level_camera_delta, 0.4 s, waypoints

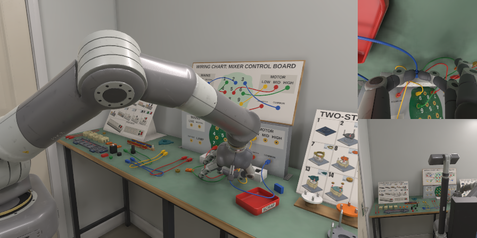R 182 383 783, 5 83 56, -94 -15 31, 4, tips 0 -16 159, 30 99 175, 0 11 160, -30 98 175. Base. Camera 416, 0 22 98, 100 1 0

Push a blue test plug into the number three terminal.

R499432524500509500496t500514491i500497501m500479485r500497501 B500500500
